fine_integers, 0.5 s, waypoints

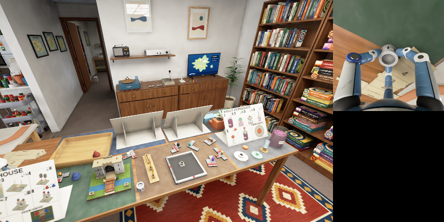R 661 151 32, 0 -2 -100, 3 100 -2, 38, tips 0 -27 146, 23 14 146, -23 14 146. Base. Camera -213 -653 801, 84 -26 -47, -31 -95 -2
66125,15120,3249,-495,-31371,350,3768,0,-2696,14599,2343,1354,14590,-2276,1356,14606,0,0,0

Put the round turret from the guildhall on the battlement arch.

65996,15081,5555,-493,-31370,353,2275,0,-1895,14358,1344,753,14190,-1250,726,14181,1,4,0
